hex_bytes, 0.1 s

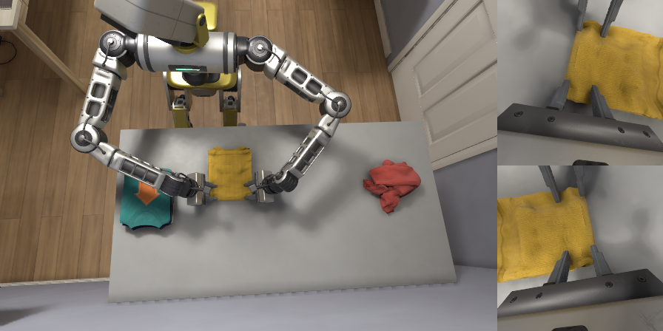R -91 1077 182, 57 82 3, 5 0 -100, 39. L 38 1078 188, -58 81 -3, -5 0 100, 39. Base. Camera 1902, 4 96 26, 100 -4 0

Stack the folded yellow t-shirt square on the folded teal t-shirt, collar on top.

7FC7F78008077FB806B1580680A7FD7FA7F87FAB37800800800
